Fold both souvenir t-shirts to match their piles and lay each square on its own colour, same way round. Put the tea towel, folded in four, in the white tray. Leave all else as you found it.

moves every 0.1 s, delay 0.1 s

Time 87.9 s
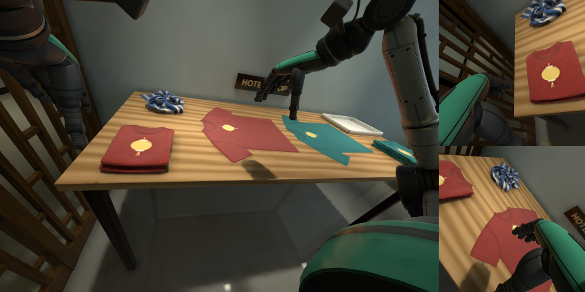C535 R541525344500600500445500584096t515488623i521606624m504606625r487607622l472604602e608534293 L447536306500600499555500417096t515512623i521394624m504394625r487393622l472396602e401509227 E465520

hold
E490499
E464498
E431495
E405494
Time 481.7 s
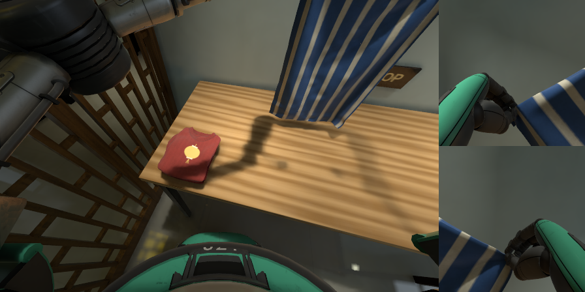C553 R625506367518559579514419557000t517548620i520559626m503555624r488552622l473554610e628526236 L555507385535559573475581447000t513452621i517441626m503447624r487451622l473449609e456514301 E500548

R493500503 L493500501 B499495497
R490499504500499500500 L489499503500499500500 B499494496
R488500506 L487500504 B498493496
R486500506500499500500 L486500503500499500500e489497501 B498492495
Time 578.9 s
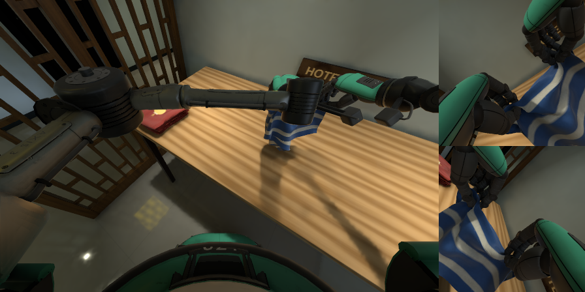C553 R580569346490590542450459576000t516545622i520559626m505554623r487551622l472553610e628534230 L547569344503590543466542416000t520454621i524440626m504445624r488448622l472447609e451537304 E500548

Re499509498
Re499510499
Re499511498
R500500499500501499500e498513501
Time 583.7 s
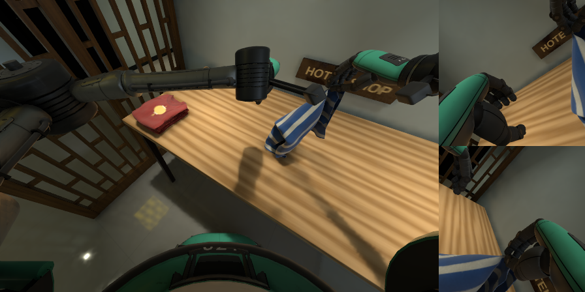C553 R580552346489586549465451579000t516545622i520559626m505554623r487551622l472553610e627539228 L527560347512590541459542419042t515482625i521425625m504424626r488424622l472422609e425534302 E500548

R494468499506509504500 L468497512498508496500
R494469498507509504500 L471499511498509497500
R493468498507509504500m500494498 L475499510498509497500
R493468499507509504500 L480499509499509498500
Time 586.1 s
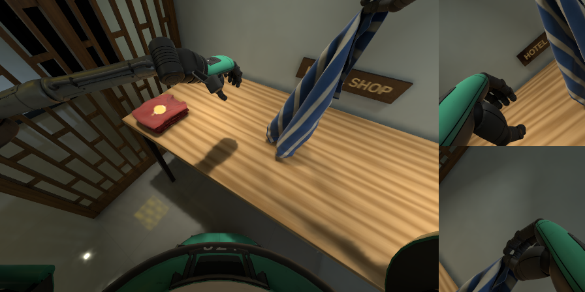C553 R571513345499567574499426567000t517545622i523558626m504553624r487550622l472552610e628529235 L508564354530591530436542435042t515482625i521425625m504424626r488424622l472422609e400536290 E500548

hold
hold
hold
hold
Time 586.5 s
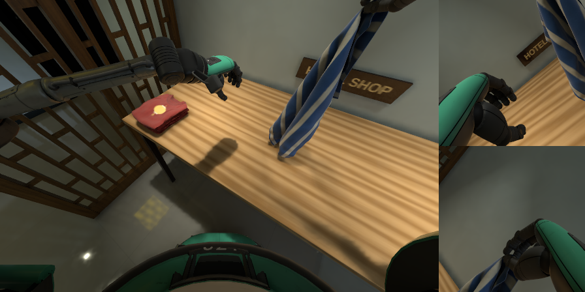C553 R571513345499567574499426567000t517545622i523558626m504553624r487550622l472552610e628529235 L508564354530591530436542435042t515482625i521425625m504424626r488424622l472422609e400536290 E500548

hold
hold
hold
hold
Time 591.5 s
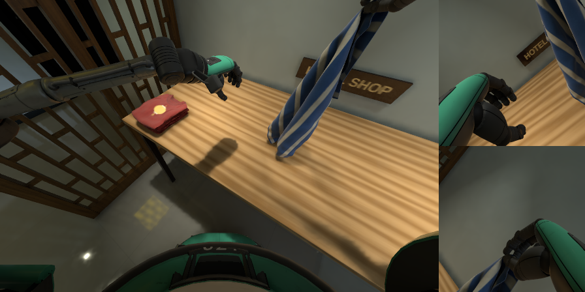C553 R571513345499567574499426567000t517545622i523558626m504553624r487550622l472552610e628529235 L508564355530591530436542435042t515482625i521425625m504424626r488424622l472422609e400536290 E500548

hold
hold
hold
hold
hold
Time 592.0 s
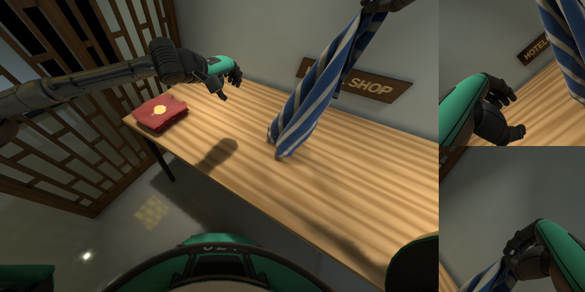C553 R571513345499567574499426567000t517545622i523558626m504553624r487550622l472552610e628529235 L508564355530591530436542435042t515482625i521425625m504424626r488424622l472422609e400536290 E500548

hold
hold
hold
hold
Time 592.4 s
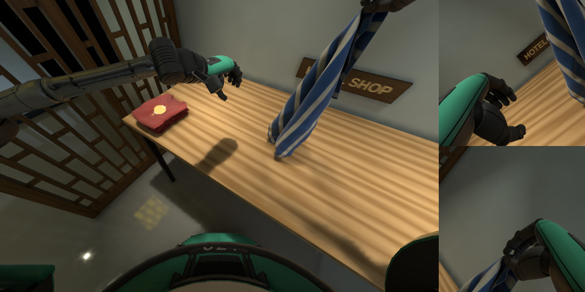C553 R571513345499567574499426567000t517545622i523558626m504553624r487550622l472552610e628529235 L508564355530591530436542435042t515482625i521425625m504424626r488424622l472422609e400536290 E500548

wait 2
R505501503
R510503506
R516506510
R520508512499500500500
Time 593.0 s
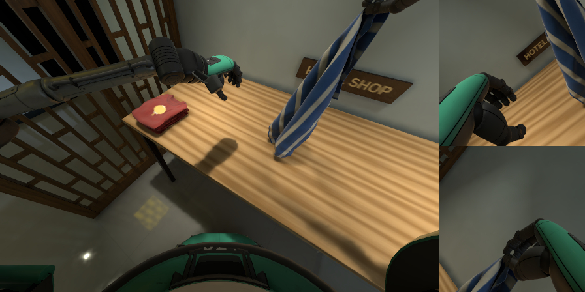C553 R575514348499567574499426567000t517545622i523558626m504553624r487550622l472552610e628530234 L508564355530591530436542435042t515482625i521425625m504424626r488424622l472422609e400536290 E500548

R522511512499501500500
R521512512499501500500
R520513512499501500500
R520514512499502500500
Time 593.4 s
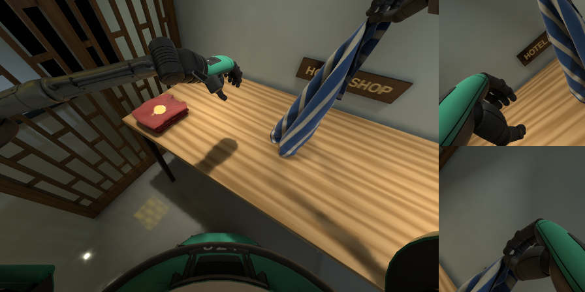C553 R584519353499569573500427569000t517545622i523558626m504553624r487550622l472552610e628532233 L508564355530591530436542435042t515482625i521425625m504424626r488424622l472422609e400536290 E500548

R519515511499502500500
R518516511499502500500
R518516511499503500500
R518516511499503500500
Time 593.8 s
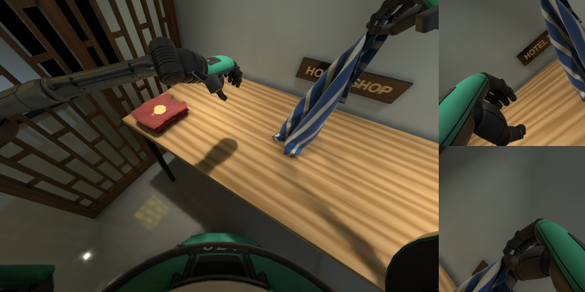C553 R593526358502570572502428570000t517545622i523558626m504553624r487550622l472552610e628533233 L508564355530591530436542435042t515482625i521425625m504424626r488424622l472422609e400536290 E500548

R518517511498503500500
R517517511498503500500
R517518510498503500500
R517518510498503500500
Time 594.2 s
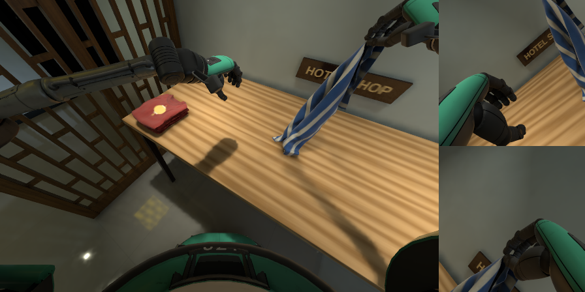C553 R600534362505572569505431572000t517545622i523558626m504553624r487550622l472552610e628532234 L508564355530591530436542435042t515482625i521425625m504424626r488424622l472422609e400536290 E500548

R517518510498503500500
R516518510498503500500
R516519510498504500500
R516518510498504500500
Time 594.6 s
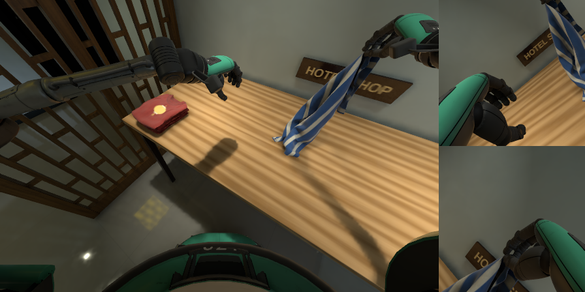C553 R607542367508574567509433574000t517545622i523558626m504553624r487550622l472552610e628530236 L508564355530591530436542435042t515482625i521425625m504424626r488424622l472422609e400536290 E500548

R516518510498504500500
R516519510497504501500
R516519510497504501500
R515519510497504500500
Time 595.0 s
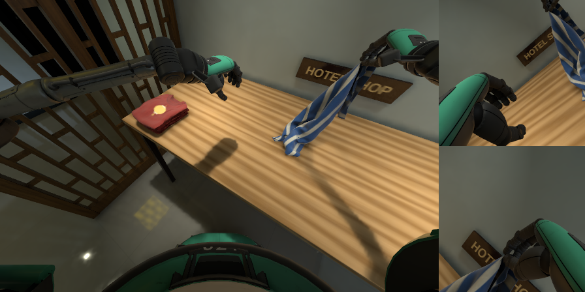C553 R614551371511577563514436576000t517545622i523558626m504553624r487550622l472552610e627528240 L508564355529591530436542435042t515482625i521425625m504424626r488424622l472422609e400536290 E500548

R516519510497505500500
R515518509496505501500
R512515507497504501500
R509511505498503500500
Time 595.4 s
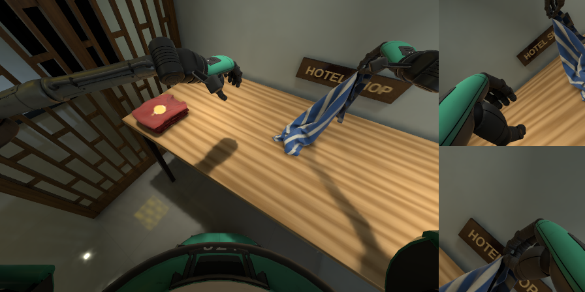C553 R621558375514580558519440578000t517545622i523558626m504553624r487550622l472552610e626526245 L508564354529591530436542435042t515482625i521425625m504424626r488424622l472422609e400536289 E500548

R504505503
R501501501
hold
R500499499
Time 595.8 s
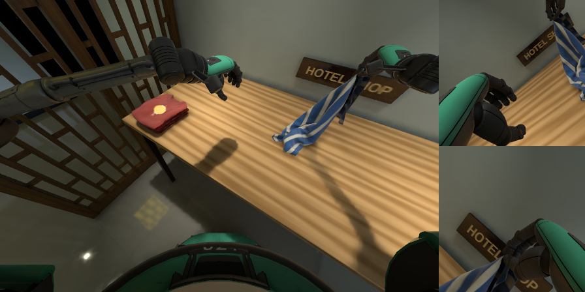C553 R622560376515580557520441578000t517545622i523558626m504553624r487550622l472552610e626526246 L508564354530591530436542435042t515482625i521425625m504424626r488424622l472422609e400536290 E500548

hold
hold
hold
hold
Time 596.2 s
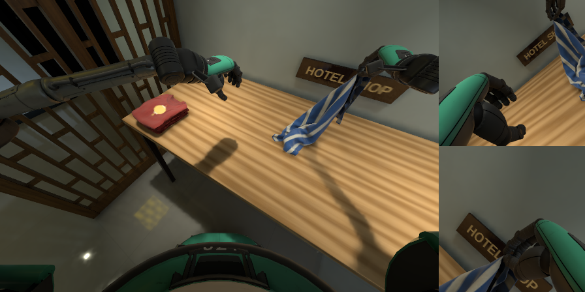C553 R622560375515580558520441578000t517545622i523558626m504553624r487550622l472552610e626526246 L508564355530591530436542435042t515482625i521425625m504424626r488424622l472422609e400536290 E500548

hold
hold
hold
hold
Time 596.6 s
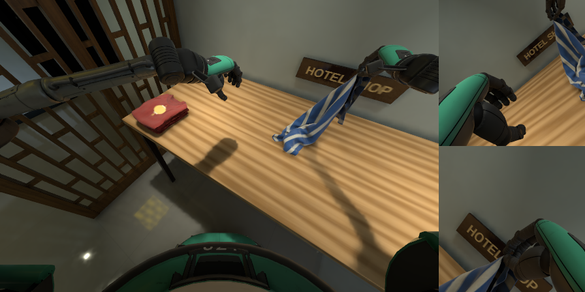C553 R622560375515580558520441578000t517545622i523558626m504553624r487550622l472552610e626526246 L508564355530591530436542435042t515482625i521425625m504424626r488424622l472422609e400536290 E500548

hold
hold
hold
hold
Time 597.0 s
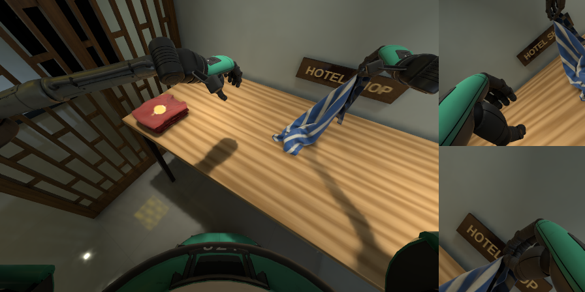C553 R622560375515580558520441578000t517545622i523558626m504553624r487550622l472552610e626526246 L508564355530591530436542435042t515482625i521425625m504424626r488424622l472422609e400536290 E500548

hold
R500500500 L498499500
R502504500499501500500 L493501500500497500500e496497497
R505509499499502500500 L486503500499493501500
R509516498499504501500 L477505500498489501500
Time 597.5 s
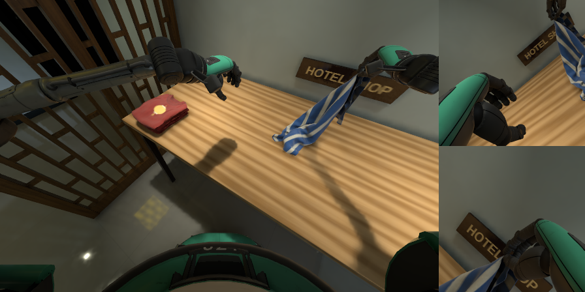C553 R623561376515581557521441578000t517545622i523558626m504553624r487550622l472552610e626526246 L506564355528591531438542434042t515482625i521425625m504424626r488424622l472422609e398535288 E500548

R512521497499505501500 L469506501497485502500
R513523497499505500500 L466507501497484502500
R513524496499504500500 L466507501497484502500
R512526495499504500500 L467507502497484502500
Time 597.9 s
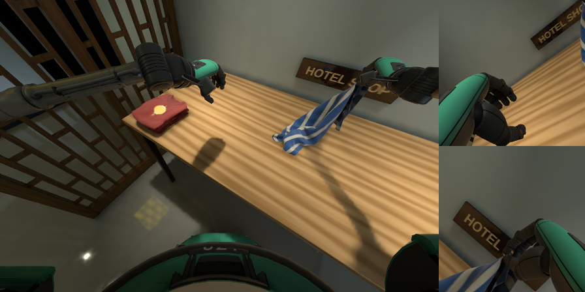C553 R628570374518582554526443578000t517545622i523558626m504553624r487550622l472552610e626528247 L492567355520592532453538420042t515482625i521425625m504424626r488424622l472422609e393537283 E500548

R513527494499505501500 L467507502497484502500
R512527493498505501500 L467507501497484501500e491498490
R512528492498505500500 L466507502497483501500e491497491
R512529492498505500500 L466507502496484501500e493497492
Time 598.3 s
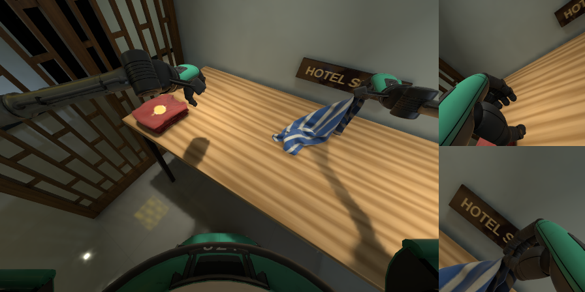C553 R633582372521583551532445577000t517545622i523558626m504553624r487550622l472552610e626529248 L478570356511594532473534410042t515482625i521425625m504424626r488424622l472422609e389537279 E500548

R513530491498505501500 L466508502496484501500
R513530491498505501500 L466506502497484501500
R513532490498505501500 L467507501496484501500
R513532490498505501500 L467506502496484501500
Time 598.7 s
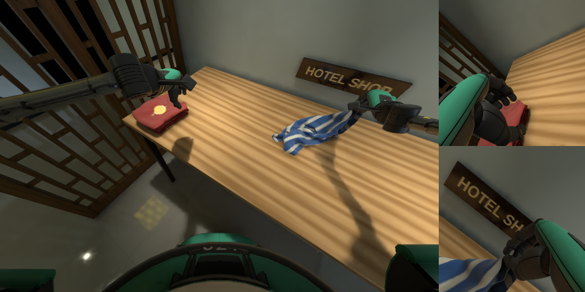C553 R639595368524585547538447576000t517545622i523558626m504553624r487550622l472552610e625531250 L463574357502596529495529404042t515482625i521425625m504424626r488424622l472422609e386537275 E500548

R513531490498504501500 L469506502497485500500
R510526492498504501500 L474506502498488500500
R507518494 L482504501498491500500
R503509497499501500500 L491502500
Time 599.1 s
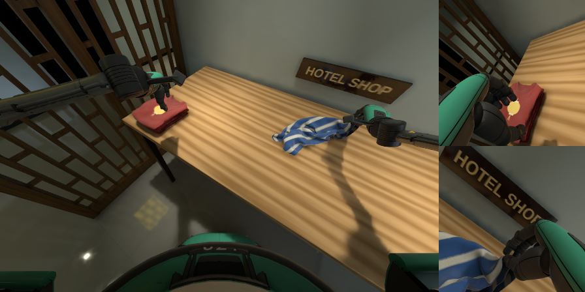C553 R644607364525586544544450575000t517545622i523558626m504553624r487550622l472552610e624533253 L451576357497597525514525404042t515482625i521425625m504424626r488424622l472422609e384537273 E500548

R502503499 L497500500
hold
hold
hold
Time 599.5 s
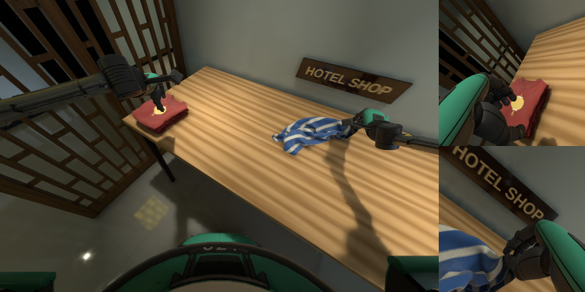C553 R645609363525587543544450575000t517545622i523558626m504553624r487550622l472552610e624534253 L449576357496597524516524404042t515482625i521425625m504424626r488424622l472422609e384537273 E500548

Rt501520490i497483493m500495497r500501500l500501500
Rt500507496i497491496m500501499r500506500l500505500
Rt498492501i498501499m500507501r501507500l500508500
Rt498487503i499504500m500508502r501507499l500511500
Rt499485503i500505500m500508502r500508500
Rt500491502m500503501
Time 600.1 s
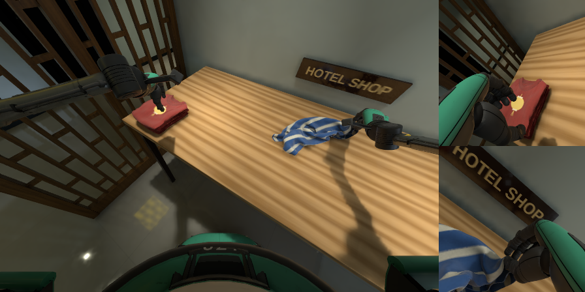C553 R645609363525587543544450575008t515536624i521560625m504560625r488557621l472562609e624534253 L449576357496597524516524404042t515482625i521425625m504424626r488424622l472422609e384537273 E500548

Rt500497500i500501500m500501500
Rt500501500r500501500
Rt500496500i500504500m500505500r500505500l500505500
Rt500493500i500507500m500507500r500507500l500508500
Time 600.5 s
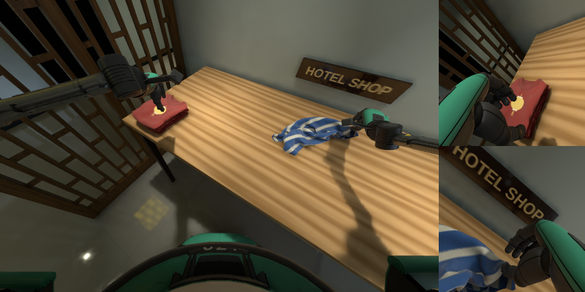C553 R645609363525587543544450575016t515531624i521562625m504562626r487563622l472564609e624534253 L449576357496597524516524404042t515482625i521425625m504424626r488424622l472422609e384537273 E500548

hold
hold
hold
hold
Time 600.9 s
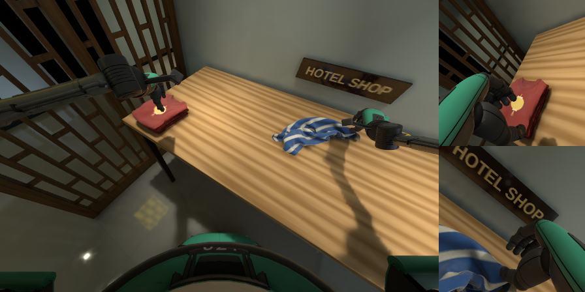C553 R645609363525587543544450575029t515525624i521569625m504569626r487569622l472572609e624534253 L449576357496597524516524404042t515482625i521425625m504424626r488424622l472422609e384537273 E500548

Rt500495500i500505500m500505500r500505500l500504500
Rt500493500i500507500m500507500r500507500l500507500
hold
hold
Rr500501500
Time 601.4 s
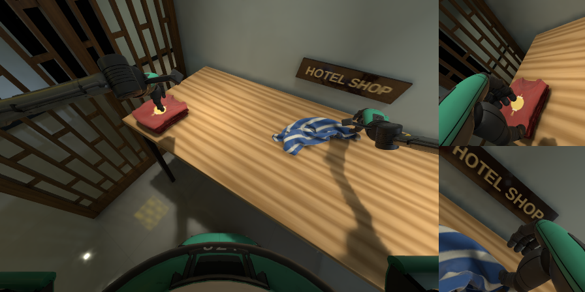C553 R645609363525587543544450575043t515518624i521576625m504576626r487576622l472579610e624534253 L449576357496597524516524404042t515482625i521425625m504424626r488424622l472422609e384537273 E500548

hold
R499497499
R498494498
R496487497499500501500
R495479495498500502500
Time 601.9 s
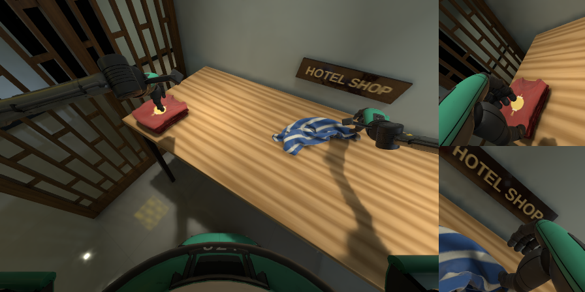C553 R644607363525587543544451575043t515518624i521576625m504576626r487576622l472579610e625533251 L449576357496597524516524404042t515482625i521425625m504424626r488424622l472422609e384537273 E500548

R492473493497500502500
R490469491496500502500
R490471491496500502500
R492477492496500502500
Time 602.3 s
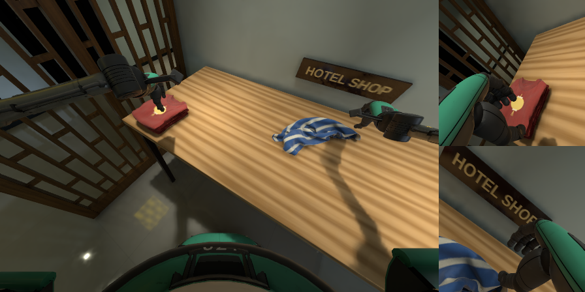C553 R640596360522589539545455577043t515518624i521576625m504576626r487576622l472579609e627531243 L449576357496597524516524404042t515482625i521425625m504424626r488424622l472422609e384537273 E500548

R495486494
R497493498
hold
hold
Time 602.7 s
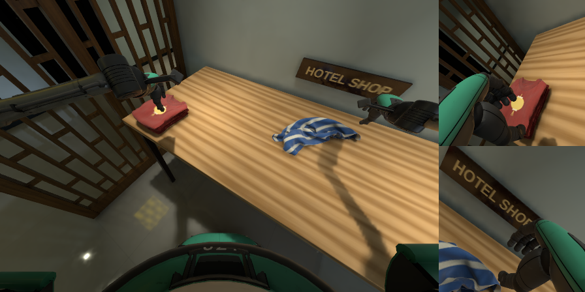C553 R638591358521591536546458578043t515518624i521576625m504576626r487576622l472579609e627531240 L449576357496597524516524404042t515482625i521425625m504424626r488424622l472422609e384537273 E500548

hold
hold
R497500500
R492500501499500501500
R486500501499501501500
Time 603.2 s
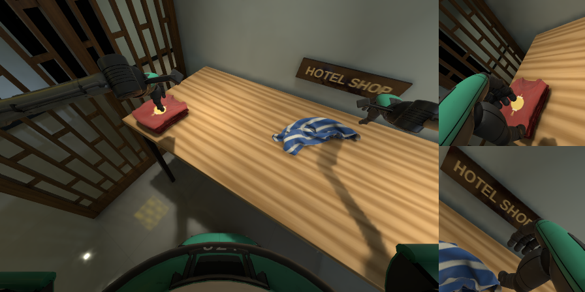C553 R637591358521591536546459578043t515518624i521576625m504576626r487576622l472579609e627531241 L449576357496597524516524404042t515482625i521425625m504424626r488424622l472422609e384537273 E500548

R480500501498501501500
R474501500498501501500e498501507
R469502499497502502500e498504508 Le500496500
R464504497496502502500e498505508
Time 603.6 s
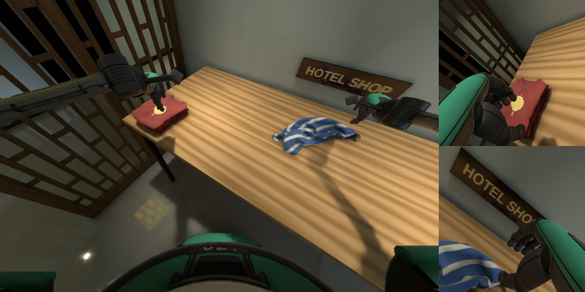C553 R626591358520592533549462578043t515518624i521576625m504576626r487576622l472579609e627531244 L449576357496597524516524404042t515482625i521425625m504424626r488424622l472422609e384537273 E500548

R460505494495502503500e497506510
R458505492496502503500e497508510
R457507488495502504500e497510509
R458507485494503504500e497512509
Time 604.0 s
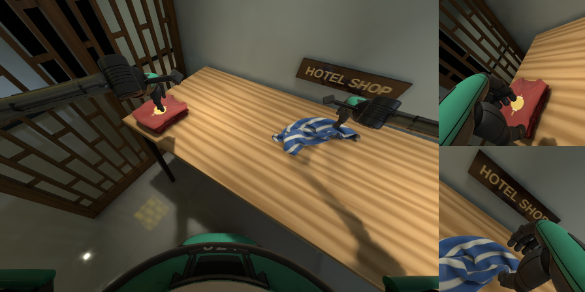C553 R609594354516595526553469579043t515518624i521576625m504576626r487576622l472579609e626535248 L449577357496597524516524404042t515482625i521425625m504424626r488424622l472422609e384536273 E500548

R461506482494503504500e497514507
R464505480494503504500e497514505
R468504478494504505500e497514503
R472503477494504504500e497513503
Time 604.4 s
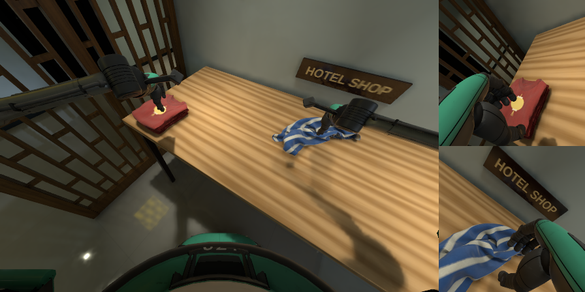C553 R593597346511598517558479578043t515518624i521576625m504576626r487576622l472579609e624541250 L449577357496597524516524404042t515482625i521425625m504424626r488424622l472422609e384536273 E500548

R478503478495503503500e498514499
R482502480495503503500e498514498
R487501483496503503500e498510498
R491500487497503502500e499507499
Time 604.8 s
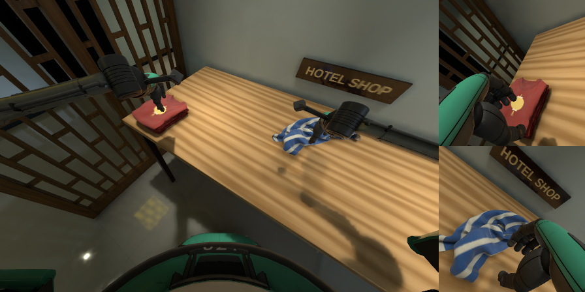C553 R585598337508599510563487577043t515518624i521576625m504576626r487576622l472579609e623546250 L449576357496597524516524404042t515482625i521425625m504424626r488424622l472422609e384536273 E500548

R494500491498502501500e500504499
R497500495e499503500
R499499498499500500500
hold
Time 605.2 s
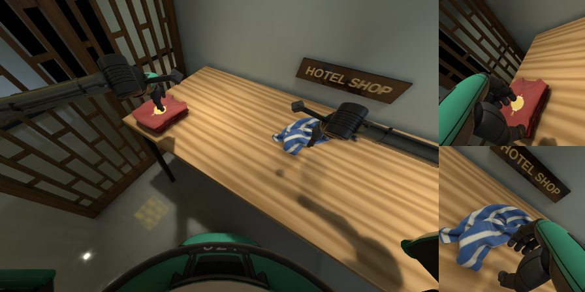C553 R583597334507599508564489576043t515518624i521576625m504576626r487576622l472579609e623547249 L449576357496597524516524404042t515482625i521425625m504424626r488424622l472422609e384536273 E500548

hold
hold
R499500501
B500500498
R498500502500499500500 B500500497
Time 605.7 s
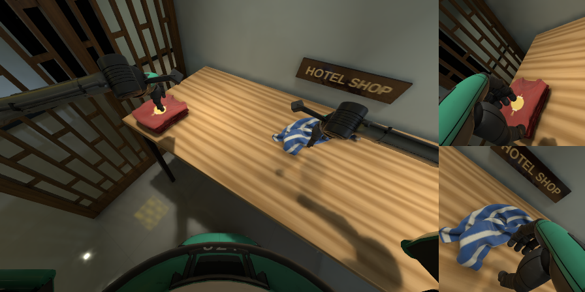C553 R583598334507599508564490576043t515518624i521576625m504576626r487576622l472579609e623548250 L449576357496597524516524404042t515482625i521425625m504424626r488424622l472422609e384536273 E500548

R496500502 B501500495
R495500503500499500500 B501500494
R494500504500498500500 B501500492
R493499505500498500500 B500501491
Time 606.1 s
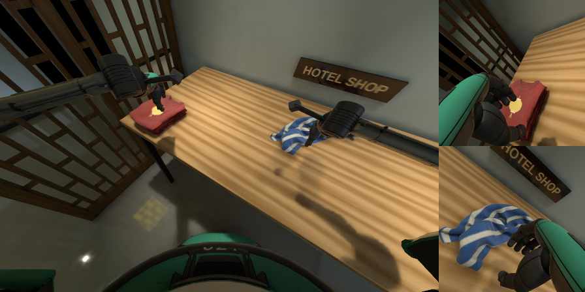C553 R581598335507599508563490577043t515518624i521576625m504576626r487576622l472579609e622549251 L449576357496597524516524404042t515482625i521425625m504424626r488424622l472422609e384536273 E500548

R492499505500498500500 B501501489
R490499505500498500500 B501500488
R489500506500497500500 B501500486
R489500507500497500500 B501501485
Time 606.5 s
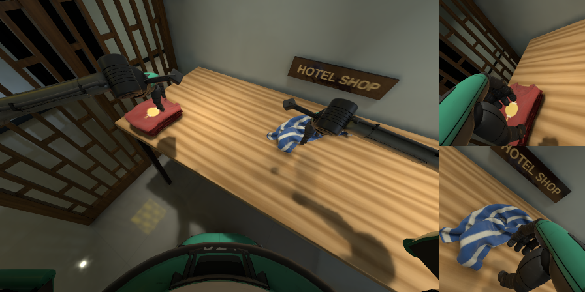C553 R577598338507599508560490579043t515518624i521576625m504576626r487576622l472579609e620552254 L449576357496597524516524404042t515482625i521425625m504424626r488424622l472422609e384536273 E500548

R488500507501497500500 B502501484
R486499507500496500500 B502500483
R485500507500496500500 B501500482
R486500508500496500500 B501501481
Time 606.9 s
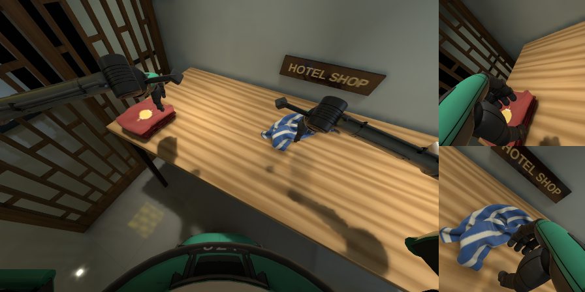C553 R571598341506599508556490582043t515518624i521576625m504576626r487576622l472579609e617556258 L449576357496597524516524404042t515482625i521425625m504424626r488424622l472422609e384536273 E500548

R485500508500496500500 B502501479
R482499508500496500500 B502501478
R481500508500496501500 B502501478
R481500508501495501500 B502501478
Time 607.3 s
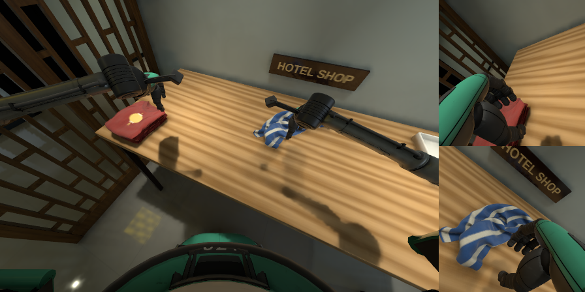C553 R564598345505600508551490586043t515518624i521576625m504576626r487576622l472579609e613559263 L449576357496597524516524404042t515482625i521425625m504424626r488424622l472422609e384536273 E500548

R481499508501495500500 B502500477
R481499508500495500500 B502500476
R480500507500495500500 B502501475
R479500507500495500500 B502501475
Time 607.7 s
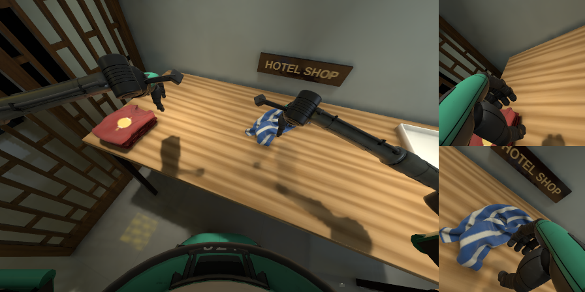C553 R555598348505599509544490589043t515518624i521576625m504576626r487576622l472579609e608563268 L449576357496597524516524404042t515482625i521425625m504424626r488424622l472422609e384536273 E500548

R478499507500495500500 B502501475
R479499506500495500500 B502501475
R479500506501495500500 B502501475
R479500506501495500500e489502511 B502500475
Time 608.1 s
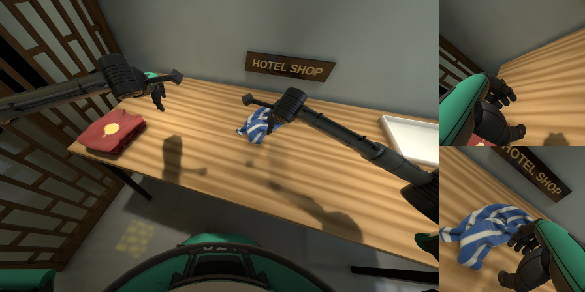C553 R546597351504599510537490592043t515518624i521576625m504576626r487576622l472579609e603565273 L449576357496597524516524404042t515482625i521425625m504424626r488424622l472422609e384536273 E500548

R478500505500495501500e489501511 B502501475
R479500505500495501500 B502501475
R478499504500495500500 B502501475
R479499504500495500500 B502500476
